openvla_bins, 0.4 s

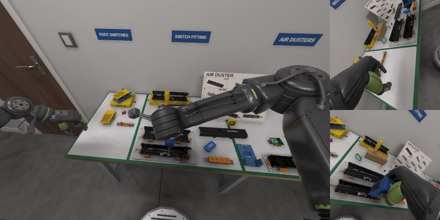R 21 91 493, -3 69 72, 35 -67 65, 36, tips 14 21 124, 20 72 126, 3 73 126, -13 61 120, -28 88 110. L -409 99 588, -1 71 70, -82 40 -41, 18, tips 15 -24 124, 15 -70 125, 6 -43 74, -10 -40 66, -22 -39 60. Base. Camera 631, 0 -71 -70

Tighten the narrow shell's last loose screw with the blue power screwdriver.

128 130 130 128 128 128 54 128 128 128 128 128 128 128 128 128 128 128 128 128 128 128 128 128 128 128 128 128 48 128 128 128 128 128 128 128 128 128 128 128 128 128 128 128 128 128 128
